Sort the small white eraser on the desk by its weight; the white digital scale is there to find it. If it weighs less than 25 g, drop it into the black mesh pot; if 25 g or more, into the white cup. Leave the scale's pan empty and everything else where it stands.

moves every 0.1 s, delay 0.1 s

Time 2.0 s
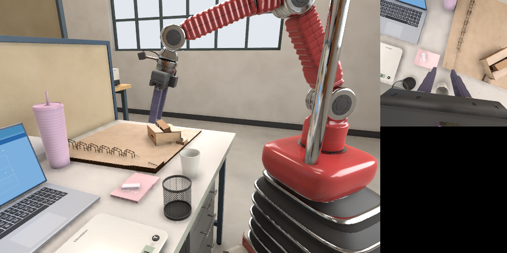C518 R469559443475597502519503598046

R481528470501485504500
R483527473501488503500
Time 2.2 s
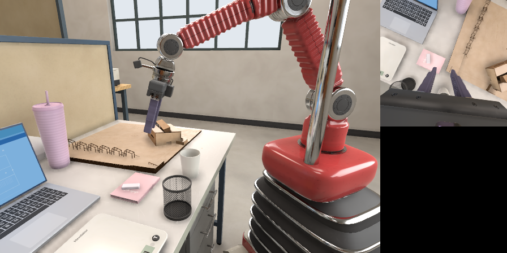C518 R464566435471596500504501600046

R487522479501493502500
R491515485
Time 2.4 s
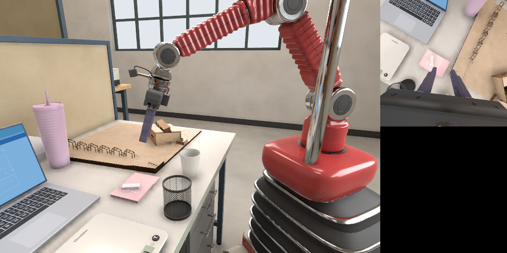C518 R460572430470595499496500600046

R495508492500499501500
hold
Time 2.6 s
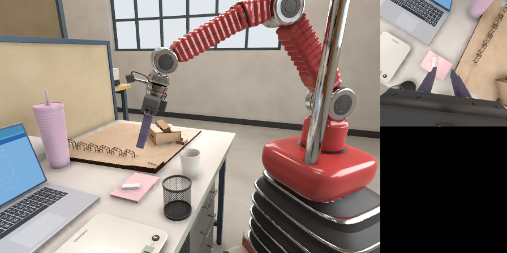C518 R459575427469595499495500600046

hold
hold
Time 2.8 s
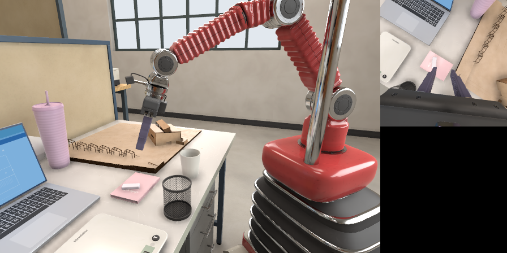C518 R458576427469595499494500600046

hold
hold
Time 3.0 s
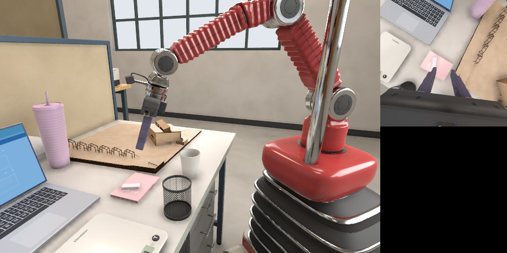C518 R459575427469595498494500600046

hold
R500498500
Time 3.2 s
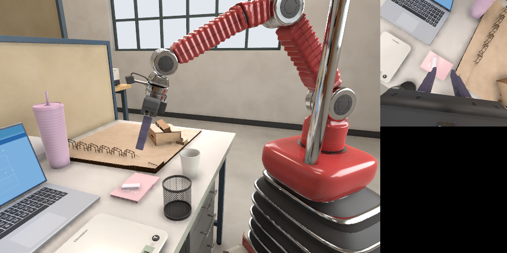C518 R459575427469595498494500600046

hold
hold
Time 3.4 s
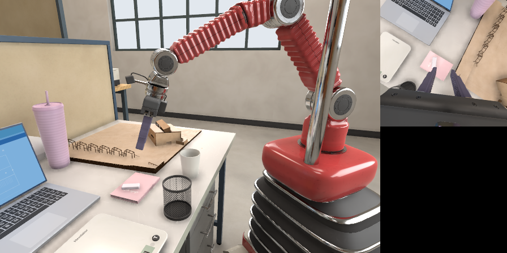C518 R458575427469595498494500600046

hold
R498503496
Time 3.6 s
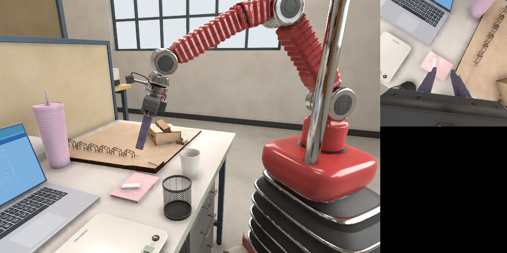C518 R458575427469595498494500600046

R495509491500499499500
R491520484
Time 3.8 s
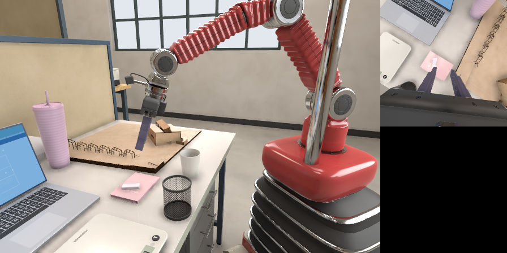C518 R458576426469595498494500600046

R488528479500498499500
R487536478500498498500
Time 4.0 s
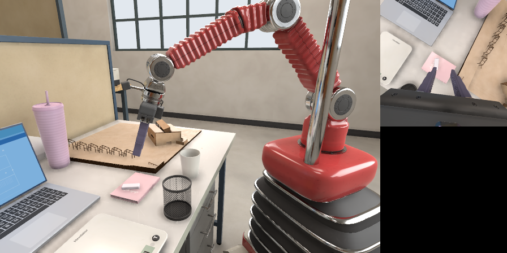C518 R456581422470595498493500600046

R488538481500498498500
R491535486500498499500
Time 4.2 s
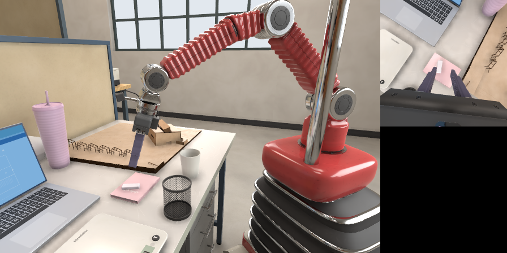C518 R454587418472596498492500600046

R495528491
R497519495499499500500
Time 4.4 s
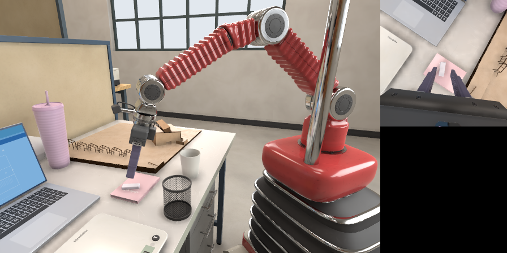C518 R452596415473596498490500600046

R499512498
R499505500
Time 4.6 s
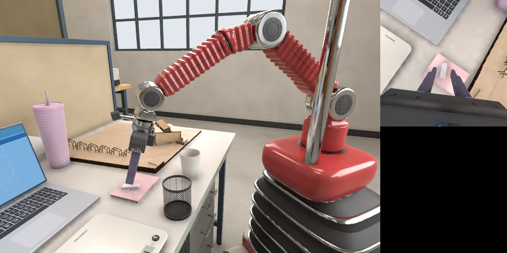C518 R451600414473596497490500599046

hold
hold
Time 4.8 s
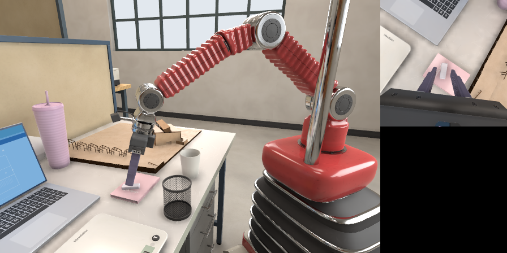C518 R451601414473596497490501599046

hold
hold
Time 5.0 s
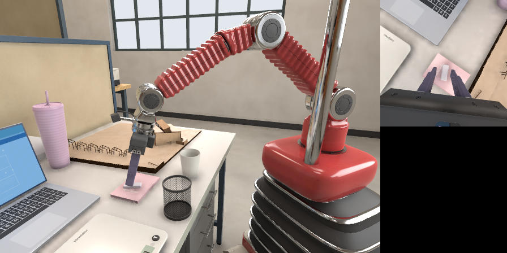C518 R451601414473596497490501599046

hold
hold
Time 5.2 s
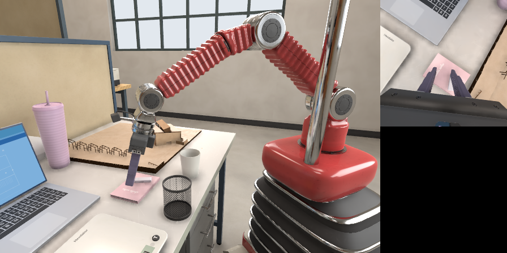C518 R451601414473596497490501599046

R504499505
R509500511500501500500
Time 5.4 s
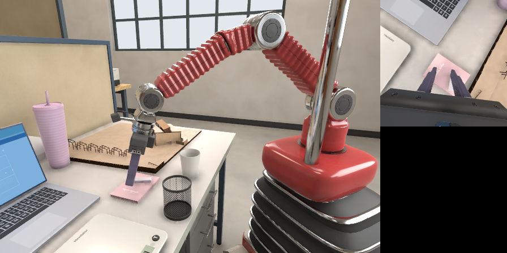C518 R451601414473596497490501599046

R514501519501502500500
R518501523501502500500
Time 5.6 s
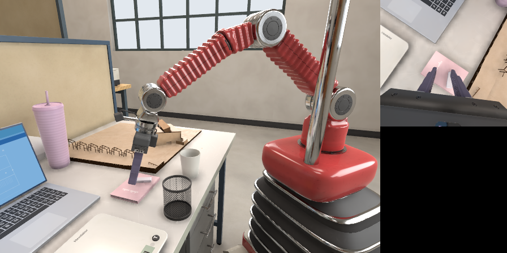C518 R453601417473596497491500600046

R516501520500502500500
R511500514
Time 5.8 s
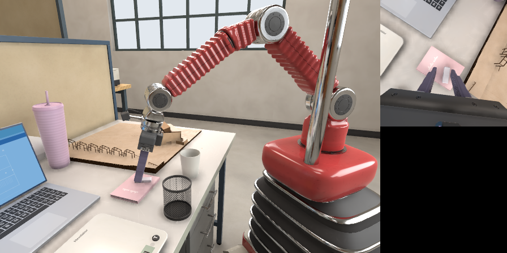C518 R457602422473596498492500600046

hold
R502499502
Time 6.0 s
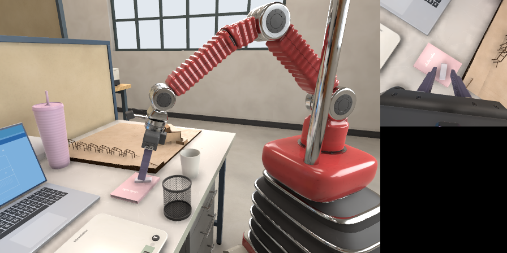C518 R459602424472596498493500600046

hold
hold
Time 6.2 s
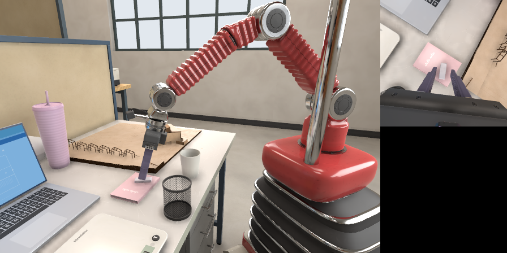C518 R459602425472596498493500600046

hold
R500501499
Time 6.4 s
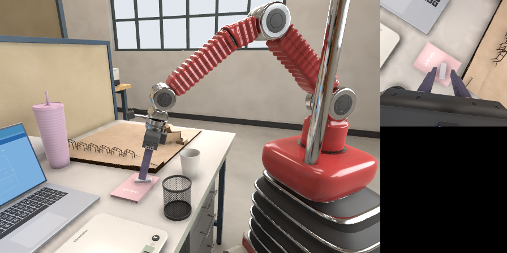C518 R459602425473596498493500600046

R501504499
R501505499
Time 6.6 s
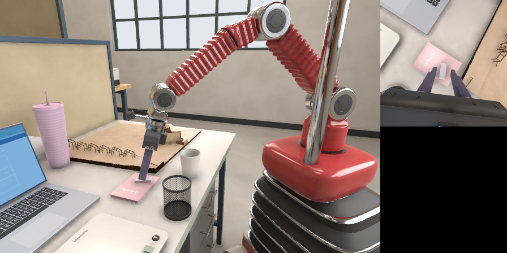C518 R459603424473596498493500600046

R501505499501499500500
R500505499
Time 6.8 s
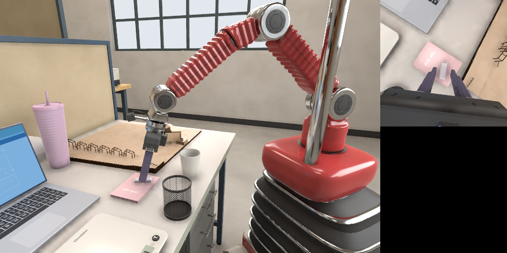C518 R459604424473596498493500600046

R500505500
R500504500
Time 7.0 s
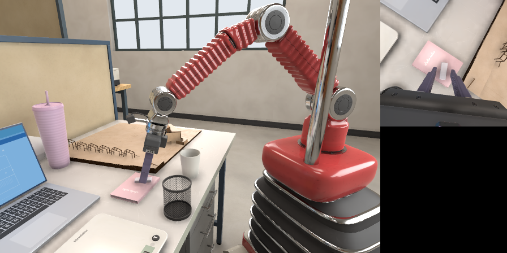C518 R459605424473596499492499600046

R500502500
hold
